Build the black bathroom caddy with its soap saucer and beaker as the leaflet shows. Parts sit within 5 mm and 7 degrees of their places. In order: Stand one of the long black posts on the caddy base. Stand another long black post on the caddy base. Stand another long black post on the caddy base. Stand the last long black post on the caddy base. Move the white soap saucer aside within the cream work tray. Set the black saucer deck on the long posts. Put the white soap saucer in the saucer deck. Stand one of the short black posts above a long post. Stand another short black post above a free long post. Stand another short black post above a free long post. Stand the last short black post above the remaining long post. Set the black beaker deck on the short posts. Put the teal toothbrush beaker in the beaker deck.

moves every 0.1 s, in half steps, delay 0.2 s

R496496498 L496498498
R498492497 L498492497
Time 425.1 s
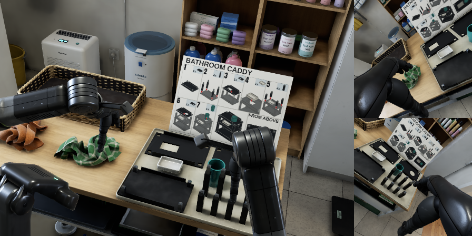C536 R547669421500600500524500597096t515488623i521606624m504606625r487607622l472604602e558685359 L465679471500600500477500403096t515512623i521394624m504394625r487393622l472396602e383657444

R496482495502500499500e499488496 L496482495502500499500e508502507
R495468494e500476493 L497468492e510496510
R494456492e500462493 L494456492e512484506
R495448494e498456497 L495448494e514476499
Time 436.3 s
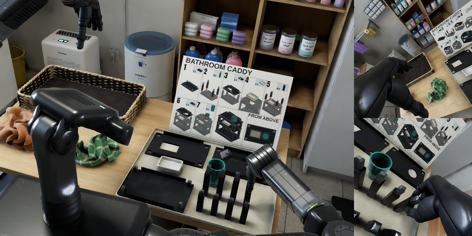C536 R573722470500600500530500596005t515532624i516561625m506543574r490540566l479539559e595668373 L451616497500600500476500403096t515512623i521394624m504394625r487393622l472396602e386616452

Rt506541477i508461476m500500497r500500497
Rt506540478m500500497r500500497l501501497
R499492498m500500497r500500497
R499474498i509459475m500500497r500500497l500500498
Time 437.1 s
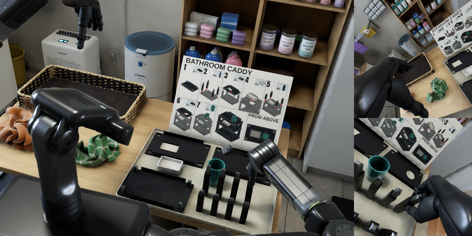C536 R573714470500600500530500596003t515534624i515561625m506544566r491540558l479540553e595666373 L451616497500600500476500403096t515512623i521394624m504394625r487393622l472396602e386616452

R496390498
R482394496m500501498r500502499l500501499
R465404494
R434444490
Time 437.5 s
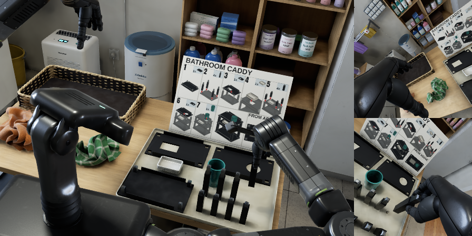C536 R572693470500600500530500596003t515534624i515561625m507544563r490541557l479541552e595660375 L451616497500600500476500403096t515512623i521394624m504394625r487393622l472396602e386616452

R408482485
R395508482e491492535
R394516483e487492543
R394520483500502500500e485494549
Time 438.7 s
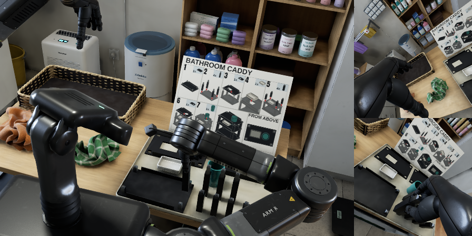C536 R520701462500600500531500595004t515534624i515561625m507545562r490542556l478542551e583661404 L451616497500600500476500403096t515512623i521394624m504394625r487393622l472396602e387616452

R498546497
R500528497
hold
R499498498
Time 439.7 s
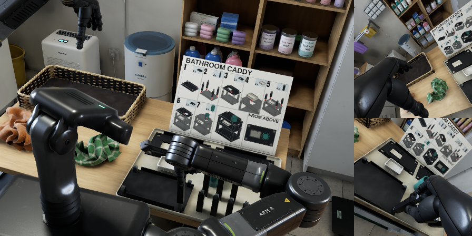C536 R519711462500600501531499595004t515534624i515561625m507545562r490542556l478542551e584665403 L451616497500600500476500403096t515512623i521394624m504394625r487393622l472396602e386616452

R502508496
R500510497
R499510498
R499510498
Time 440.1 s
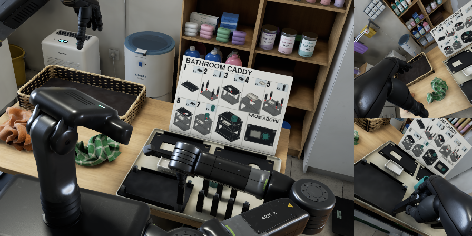C536 R520713462497600504531497595004t515534624i515561625m507545562r490542556l478542551e585667401 L451616497500600500476500403096t515512623i521394624m504394625r487393622l472396602e386616452

R499510498
R499510498
R499510498
R499510498 L498498497
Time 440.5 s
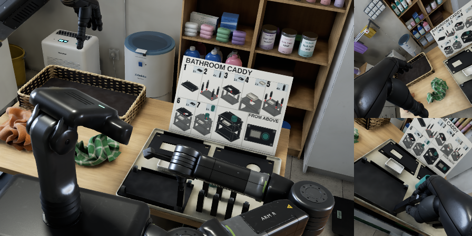C536 R520715462497600504531497595004t515534624i515561625m507545562r490542556l478542551e585669401 L451616497500600500476500403096t515512623i521394624m504394625r487393622l472396602e386616452

R499508498
R498508497
R498510497
R499510498
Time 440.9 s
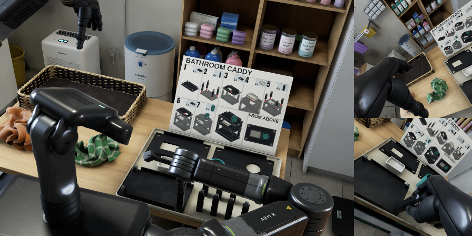C536 R520718462497600504531497595004t515534624i515561625m507545562r490542556l478542551e585670401 L451616497500600500476500403096t515512623i521394624m504394625r487393622l472396602e386616452

hold
hold
hold
Rt504535483i508462478r500501499
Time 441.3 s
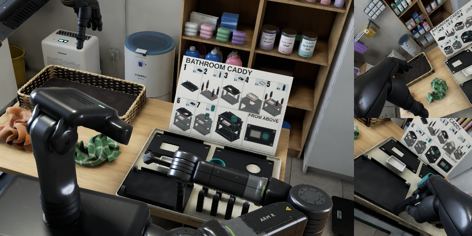C536 R520719462497600504531497595004t515534624i515561625m507545562r490542556l478542551e585671401 L451616497500600500476500403096t515512623i521394624m504394625r487393622l472396602e386616452

R500498497t502517494i503481493
R500496497t501500500i500501500r500499500
R499496498t500499500r500499501
R499494498t500499500i500502500
R499490498t500499500i500501500
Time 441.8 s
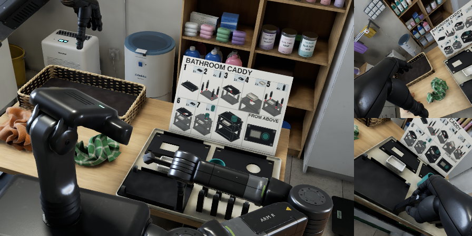C536 R520719462497600504531497595006t515532624i515563626m507545562r490542556l478542551e585671400 L451616497500600500476500403096t515512623i521394624m504394625r487393622l472396602e386616452

R498474497t500497499i500503499
R499454498t500490500i500509500m500499505r500498503l500499504
R504432499i500508500m500499506r500499506l500499503e504462499
R515420503i500504500m500500507l501498506e508454491
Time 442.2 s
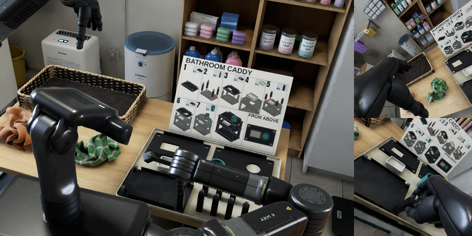C536 R520716462497600504531497595010t515530624i515566625m507545563r490542557l478542551e585669401 L451616497500600500476500403096t515512623i521394624m504394625r487393622l472396602e386616452

R547440512499500498500m500500506r500500503l500500503
R577470521m500500505r500500502l500500503
R595494525496500498500r500500502l500500502
R598500525496498498500r500500502
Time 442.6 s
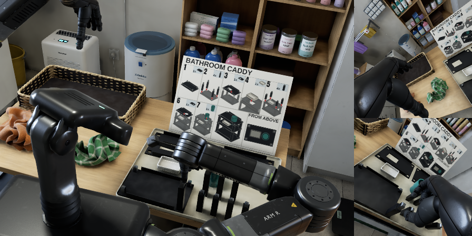C536 R526704464498600504531497595021t515522624i515572625m507544571r490540563l478540557e588662395 L451616497500600500476500403096t515512623i521394624m504394625r487393622l472396602e386616452

R596500527498498497500m500500501r500500502
R596500527l500499501
R591502526499500498500
R583504522498500497500e506496478
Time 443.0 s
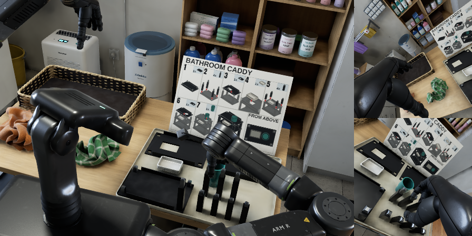C536 R546704469499600501530499595021t515521624i515572625m507544574r490540565l478540559e592663385 L451616497500600500476500403096t515512623i521394624m504394625r487393622l472396602e386616452

R558514516
R532522508
R511520501
hold
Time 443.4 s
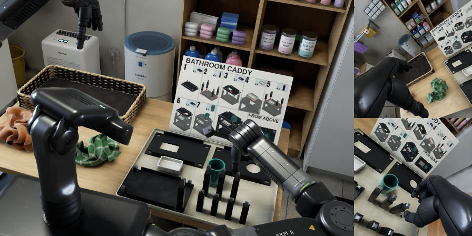C536 R562706474500600500530500595021t515521624i515572625m507544574r490540566l478539559e593663381 L451616497500600500476500403096t515512623i521394624m504394625r487393622l472396602e386616452

hold
hold
R496514498
R494534499
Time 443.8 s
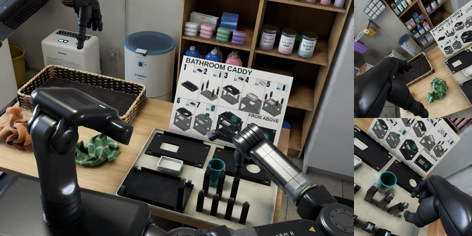C536 R563708474500600500530500595021t515521624i515572625m507544574r490540566l478539559e593664381 L451616497500600500476500403096t515512623i521394624m504394625r487393622l472396602e386616452

R496546498500498500500
R496546498
R498544497
R496536498
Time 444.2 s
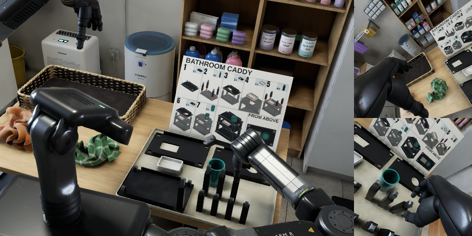C536 R562715474500600500529500596021t515521624i515572625m507544574r490540566l478539559e593667381 L451616497500600500476500403096t515512623i521394624m504394625r487393622l472396602e386616452

R499522498
hold
hold
hold
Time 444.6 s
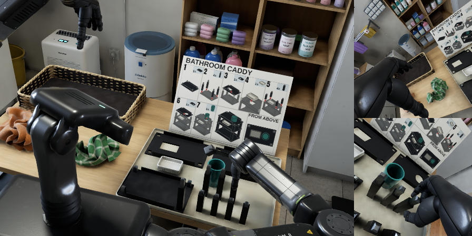C536 R562722474500600500529500596021t515521624i515572625m507544574r490540566l478539559e593669381 L451616497500600500476500403096t515512623i521394624m504394625r487393622l472396602e386616452

R496496498t500502500i500498500
Rt500504500i500496500
Rt500504500
Rt500504500i500496500
Rt500503500i500496500
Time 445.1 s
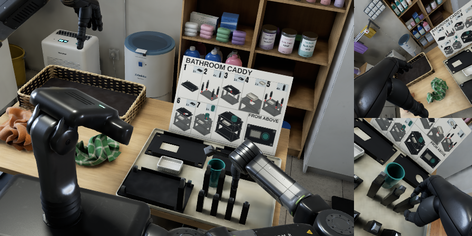C536 R562722474500600500529500596017t515525624i515569625m507544574r490540566l478539559e593669381 L451616497500600500476500403096t515512623i521394624m504394625r487393622l472396602e386616452

Rt500503500i500496500
Rt500503500i500496500
Rt500504500i500496500
Ri500496500
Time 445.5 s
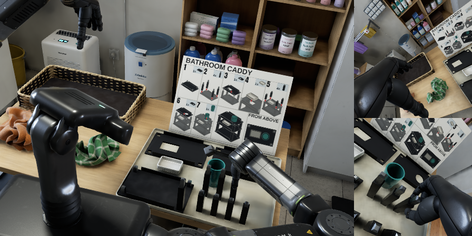C536 R562722474500600500529500596011t515528624i515564625m507544574r490540566l478539559e593669381 L451616497500600500476500403096t515512623i521394624m504394625r487393622l472396602e386616452

Rt499504500i500495500
Rt500506498i501493498
Rt502523492i504478491m500500498r500500498l501501498
Rt505537482i508465480m500500497r500500497
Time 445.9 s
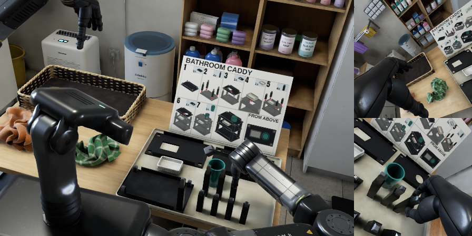C536 R562722474500600500529500596007t515531624i515561626m507544574r490540566l478539559e593669381 L451616497500600500476500403096t515512623i521394624m504394625r487393622l472396602e386616452

Rt505540479i508462477m500500497l501501497
Rt506541478i509462477m500500497r500500497
Rm500500497r500500497l500500498
R499494498m500500497r500500497l500500498
R499474498m500500497r500500497l500500498
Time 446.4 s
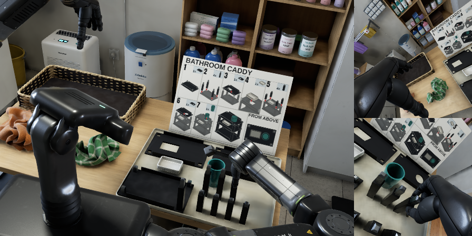C536 R562722474500600500529500596004t515533624i516560625m507544570r490540562l479540556e593669381 L451616497500600500476500403096t515512623i521394624m504394625r487393622l472396602e386616452

R499450498
R496422498m500500497r500501497l500501498e503470500
R496402498
R497390500m500500497l500501498
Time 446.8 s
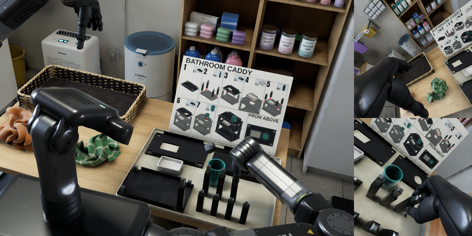C536 R562716474500600500529500596004t515533624i516560625m507544567r491540559l479540554e593666380 L451616497500600500476500403096t515512623i521394624m504394625r487393622l472396602e386616452

R494388499m500501498r499501499
R482392499
R464400500
R436424502r500502499e484462545
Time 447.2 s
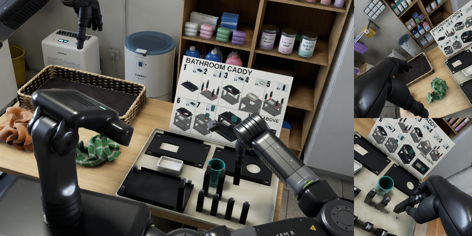C536 R562694474500600500530500596004t515533624i516560625m507545563r490541557l478541552e593659383 L451616497500600500476500403096t515512623i521394624m504394625r487393622l472396602e387616452

R411454503
R396490502
R393514502500502500500
R393528502
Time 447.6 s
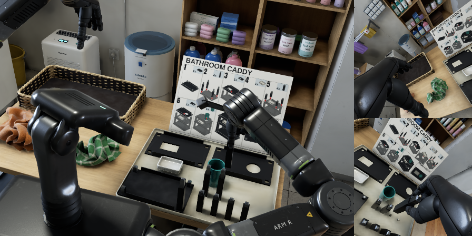C536 R548682474500600500529500596004t515533624i516560625m507545563r490543556l478541551e589653393 L451616497500600500476500403096t515512623i521394624m504394625r487393622l472396602e386616452

R396532502
R394534503e455500570
R394534503e447496572
R393532502
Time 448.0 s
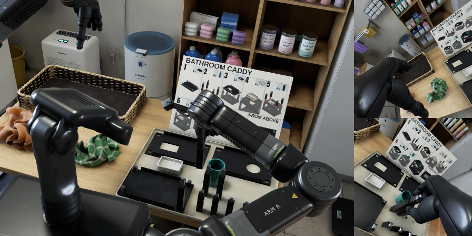C536 R529687475500600500530500595004t515533624i516560625m507545563r490543556l478541551e583654403 L451616497500600500476500403096t515512623i521394624m504394625r487393622l472396602e386616452

R394534501
R397534501
R398532503500502500500
R396532502e418510564
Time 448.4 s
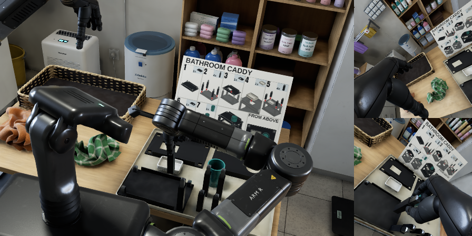C536 R505695476500600500530500595004t515533624i516560625m507545563r490543556l478541551e568655421 L451616497500600500477500403096t515512623i521394624m504394625r487393622l472396602e386616452

R398534503e413508557
R403532502
R410532501
R439538499
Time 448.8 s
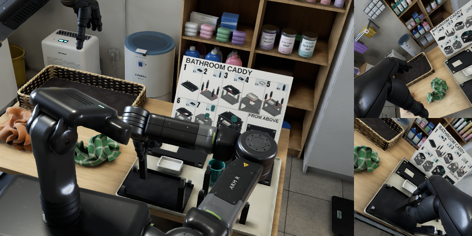C536 R484702477500600500531500595004t515533624i516560625m507545563r490543556l478541551e551657433 L451616497500600500476500403096t515512623i521394624m504394625r487393622l472396602e386616452

R469538499
R493524498
hold
hold
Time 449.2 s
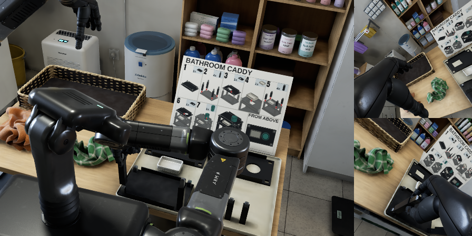C536 R473710478501600500531500595004t515533624i516560625m507545563r490543556l478541551e543662437 L450616497500600500476500403096t515512623i521394624m504394625r487393622l472396602e386616452

hold
hold
hold
hold
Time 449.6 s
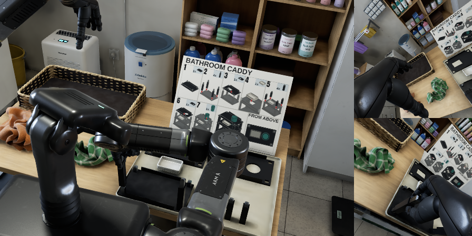C536 R473710477500600500531500595004t515533624i516560625m507545563r490543556l478541551e543662437 L451616497500600500476500403096t515512623i521394624m504394625r487393622l472396602e386616452

R505498496
hold
R503498498
R502498499
hold
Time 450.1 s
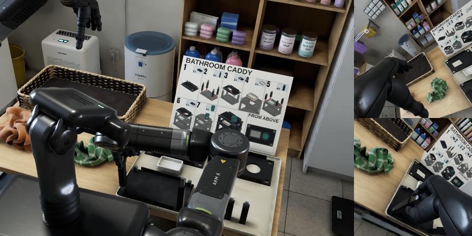C536 R474710477500600500531500595004t515533624i516560625m507545563r490543556l478541551e543662437 L451616497500600500476500403096t515512623i521394624m504394625r487393622l472396602e386616452

hold
R503500498501502502500
R506504495504502505500
R508508494506502508500
R508508494506502508500
R505510496
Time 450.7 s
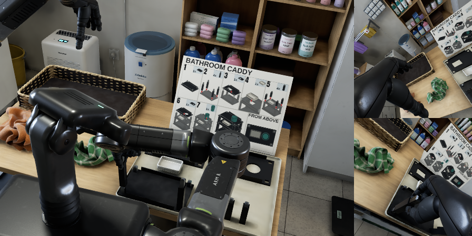C536 R474711477498600502532499595004t515533624i516560625m507545563r490543556l478541551e545663436 L451616497500600500476500403096t515512623i521394624m504394625r487393622l472396602e386616452

R500510497
R500510497
R500510497
R500510497e500500500
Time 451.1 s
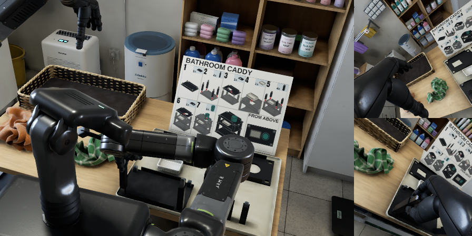C536 R475713477495600504533498594004t515533624i516560625m507545563r490543556l478541551e546665435 L451616497500600500476500403096t515512623i521394624m504394625r487393622l472396602e386616452

R500508497
R500508497
R500510497
R500510497
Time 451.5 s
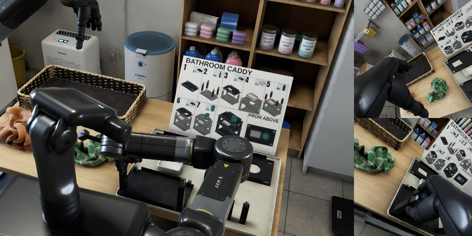C536 R475716477496600504533498594004t515533624i516560625m507545563r490543556l478541551e546666435 L451616497500600500476500403096t515512623i521394624m504394625r487393622l472396602e386616452

R502510499
R502510499
R502508499
R500504497
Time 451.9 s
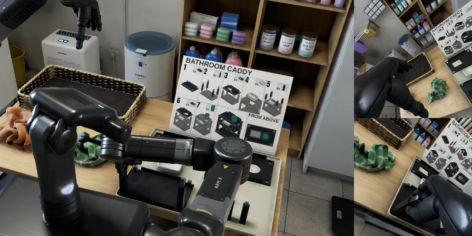C536 R474719477496600504533498594004t515533624i516560625m507545563r490543556l478541551e546667435 L451616497500600500476500403096t515512623i521394624m504394625r487393622l472396602e386616452

hold
hold
Rt506538480i508462478
Rt503519493i504480492
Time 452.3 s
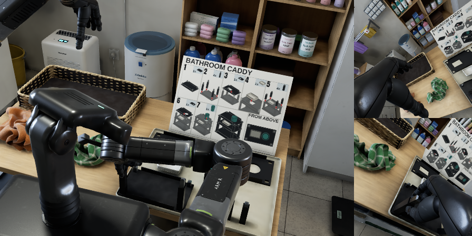C536 R474719477495600504533498594004t515533623i516560625m507545563r490543556l478541551e546668435 L451616497500600500476500403096t515512623i521394624m504394625r487393622l472396602e386616452

R500500497t500499500i500500501
Ri499501500
R500498497t500499500i499501500
Rt500499500i499501499
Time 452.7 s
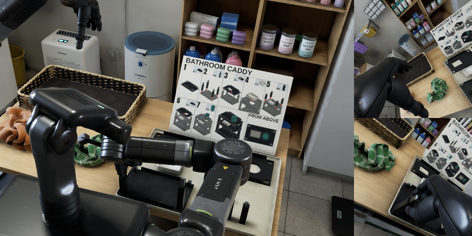C536 R474719477495600504533498594007t516531624i516562626m507545563r490543556l478541551e546668435 L451616497500600500476500403096t515512623i521394624m504394625r487393622l472396602e386616452

R502490499t500498499i500503499
R502470499t500490500i500510499m500500503r500499502l500499503
R503446498i500509500m500499507r500498506
R518426497t500494501i500505501m499500506r500498504l501498504e514456495
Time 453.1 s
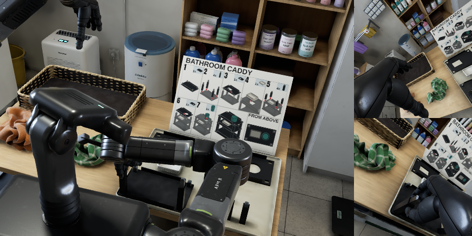C536 R474719477496600504533498594010t515530624i515564625m507545563r490543556l478541551e546667435 L451616497500600500476500403096t515512623i521394624m504394625r487393622l472396602e386616452

R536420498499500498500m499500506r500497504l501499504
R572444498m500499505r500498504l501499504
R599476497499498498500l500500504
R617496498499498498500l500500502e596500438
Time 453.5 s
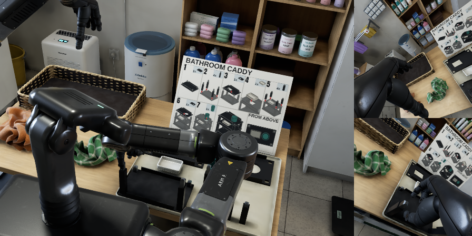C536 R479704477496600503533498594022t515521624i516572626m506544571r490540562l479539557e552659432 L450616497500600500476500403096t515512623i521394624m504394625r487393622l472396602e386616452

R620502498r500501501l500500501e591502432
R617502498499500498500r500501501e583500428
R614500498498500497500r500501501
R614498498r500500501
